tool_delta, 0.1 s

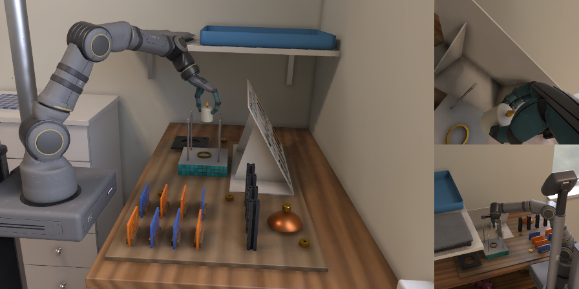R -23 328 1238, 0 100 -1, 94 0 -34, 31, tips 14 18 104, 20 62 105, 5 62 105. Base. Camera 1344, 1 34 94, 100 -3 0

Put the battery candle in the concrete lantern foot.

R506495546501500503486t502520494i499490498m500490497 B500500500
